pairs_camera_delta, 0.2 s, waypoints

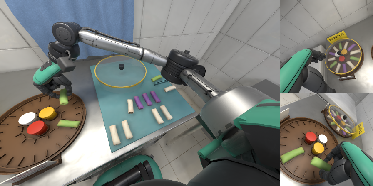R -290 5 350, -10 63 77, -90 27 -34, 10, tips 16 29 124, 16 63 126, 6 45 63, -10 42 56, -22 42 51. L -541 81 -26, -11 62 78, 70 60 -38, 96, tips 15 12 123, 21 -106 124, 4 -106 125, -13 -107 122, -28 -104 102. Base. Head -26 38. Camera 387, 11 -62 -78

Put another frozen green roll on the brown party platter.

R: position x=-61 y=-1 z=+4 rotation rx=+0.2 ry=+1.2 rz=+2.4 grip=-10 thumb thumb_x=+1 thumb_y=+14 thumb_z=-4 index index_x=+2 index_y=-13 index_z=-4 middle middle_x=+0 middle_y=+0 middle_z=+0 ring ring_x=+0 ring_y=+0 ring_z=+0 little little_x=+0 little_y=+0 little_z=+0 | L: position x=+0 y=+0 z=+0 rotation rx=-0.1 ry=+0.4 rz=+0.5 | base forward=+0 left=+0 turn_left=+0.0
